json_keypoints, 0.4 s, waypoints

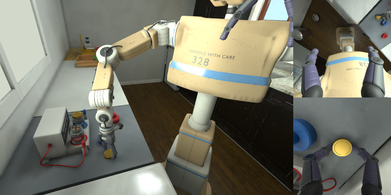R 389 -356 16, 0 0 -100, 32 95 1, 50, tips 0 -33 146, 0 33 146. L 275 72 579, 0 0 -100, 0 -100 0, 126, tips 0 75 146, 0 -74 147. Base. Camera 759 2 609, -79 -37 -48, -45 89 6
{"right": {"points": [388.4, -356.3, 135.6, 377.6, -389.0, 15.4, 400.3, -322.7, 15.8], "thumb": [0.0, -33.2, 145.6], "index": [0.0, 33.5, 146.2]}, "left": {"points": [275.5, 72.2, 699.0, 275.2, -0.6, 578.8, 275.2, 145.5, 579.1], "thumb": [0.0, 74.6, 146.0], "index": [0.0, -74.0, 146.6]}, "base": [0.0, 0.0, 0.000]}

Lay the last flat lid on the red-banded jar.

{"right": {"points": [389.4, -361.8, 174.9, 380.6, -387.2, 54.8, 398.8, -335.3, 55.1], "thumb": [0.0, -30.6, 145.8], "index": [0.0, 28.4, 145.5]}, "left": {"points": [275.5, 72.0, 699.0, 275.3, -0.9, 579.0, 275.3, 145.2, 579.1]}}
